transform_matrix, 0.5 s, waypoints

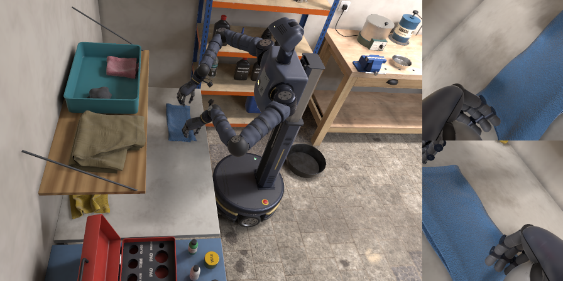R 497 -133 865, 0 0 -100, 86 51 0, 29, tips 15 25 124, 21 69 126, 4 69 125, -13 70 121, -27 72 109. L 480 108 855, -1 0 -100, -99 12 1, 26, tips 15 -28 124, 21 -68 126, 4 -68 125, -12 -69 122, -28 -71 109. Base. Camera 673 1385 2204, -16 -66 -73, -99 9 13
right matrix: -0.514 0.858 0.000 0.497 0.858 0.514 0.000 -0.133 0.000 -0.001 -1.000 0.865; gripper: 0.029; thumb: 0.015 0.025 0.124; index: 0.021 0.069 0.126; middle: 0.004 0.069 0.125; ring: -0.013 0.070 0.121; little: -0.027 0.072 0.109
left matrix: -0.121 -0.993 -0.012 0.480 -0.993 0.121 -0.003 0.108 0.004 0.012 -1.000 0.855; gripper: 0.026; thumb: 0.015 -0.028 0.124; index: 0.021 -0.068 0.126; middle: 0.004 -0.068 0.125; ring: -0.012 -0.069 0.122; little: -0.028 -0.071 0.109
base: 0.000 0.000 0.000

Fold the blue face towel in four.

right matrix: -0.514 0.858 0.000 0.497 0.858 0.514 0.000 -0.133 0.000 0.000 -1.000 0.865; gripper: 0.030; thumb: 0.015 0.025 0.125; index: 0.021 0.069 0.125; middle: 0.004 0.070 0.125
left matrix: -0.124 -0.991 0.050 0.474 -0.992 0.124 -0.004 0.107 -0.002 -0.050 -0.999 0.824; gripper: 0.028; thumb: 0.015 -0.026 0.124; middle: 0.004 -0.069 0.125; little: -0.027 -0.071 0.109
